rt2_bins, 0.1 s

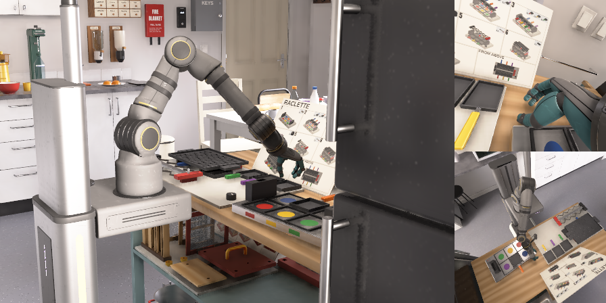R 512 -111 949, 17 37 -91, 91 -41 0, 26, tips 12 20 104, 21 59 105, 5 59 105. Base. Camera -612 -1451 1409, 54 81 -22, 83 -56 0

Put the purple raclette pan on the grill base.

0 128 138 128 127 129 148 171 128 128 128 128 128 128 128 128 128 128 128 128
